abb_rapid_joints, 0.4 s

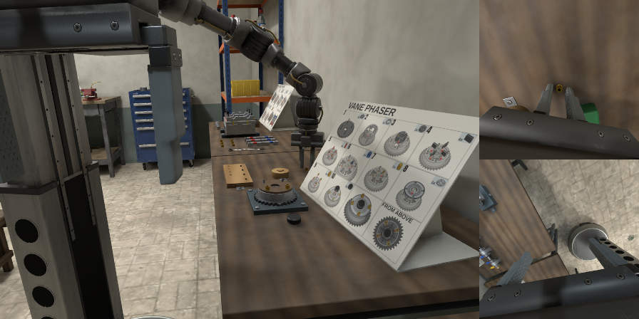R joints 121 73 -133 130 -75 -1 -131, 349 -451 296, 0 0 -100, -100 -9 0, 110. L joints 64 40 -106 56 -52 1 8, 525 456 21, 0 0 -100, 98 -19 0, 24. Torso joints 887. Base. Camera 493 -627 352, -19 94 -27, 98 19 -3
T_ROB_R: MoveAbsJ [121.2,72.9,-132.6,130.1,-74.8,-1.0,-131.4], vmax, fine, tool0;
T_ROB_R: g_MoveTo 110.0;
T_ROB_L: MoveAbsJ [63.9,40.5,-105.6,56.2,-52.1,0.5,7.9], vmax, fine, tool0;
T_ROB_L: g_MoveTo 24.0;
Set_torso [887.3];
Set_base [0.0,0.0,0.0];

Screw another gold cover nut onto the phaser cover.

T_ROB_L: MoveAbsJ [63.4,40.0,-105.7,55.1,-51.6,0.9,7.4], vmax, fine, tool0;
